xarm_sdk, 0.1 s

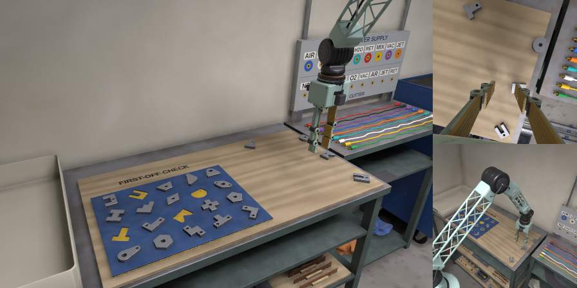R -168 -758 940, 2 0 -100, -100 -7 -2, 60. Base. Camera 714 -21 1485, -45 -77 -45, -86 51 0
arm.set_servo_cartesian([-168.0, -757.6, 939.7, -179.1, 0.2, -85.8])
arm.set_gripper_position(291)
base.move(0.0, 0.0, 0.0)

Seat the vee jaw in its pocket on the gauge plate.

arm.set_servo_cartesian([-207.8, -755.4, 936.0, -180.1, 0.1, -83.9])
base.move(-0.1, 0.0, 0.0)
